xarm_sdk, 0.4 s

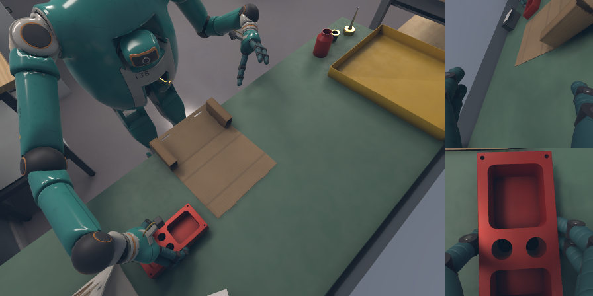R 582 -322 23, 8 46 -89, 100 -7 5, 79, tips 0 -49 146, 12 47 147, -12 46 147. L 389 222 112, 65 -71 -26, -52 -16 -84, 126, tips 0 75 146, 12 -74 146, -12 -74 146. Base. Camera 812 -307 716, -40 35 -85, 72 69 -6
right.set_servo_cartesian([581.8, -322.4, 23.3, 176.6, -27.4, 87.8])
right.set_gripper_position(529)
right.move_thumb(0.0, -49.1, 145.5)
right.move_index(11.5, 46.8, 146.5)
right.move_middle(-11.5, 46.3, 146.6)
left.set_servo_cartesian([389.2, 222.1, 112.2, -107.5, -28.7, -129.2])
left.set_gripper_position(850)
left.move_thumb(0.0, 75.3, 145.6)
left.move_index(11.5, -74.0, 146.3)
left.move_middle(-11.5, -74.3, 146.4)
base.move(0.0, 0.0, 0.0)

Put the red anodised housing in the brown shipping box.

right.set_servo_cartesian([566.2, -320.2, 84.5, 176.5, -27.4, 87.8])
right.set_gripper_position(428)
right.move_thumb(0.0, -15.6, 139.8)
right.move_index(11.5, 16.0, 141.6)
right.move_middle(-11.5, 16.5, 141.7)
left.set_servo_cartesian([389.0, 222.1, 112.4, -107.5, -28.7, -129.2])
left.move_thumb(0.0, 74.5, 145.1)
left.move_index(11.5, -73.4, 146.2)
left.move_middle(-11.5, -74.2, 146.5)
base.move(-0.2, 0.0, 0.0)
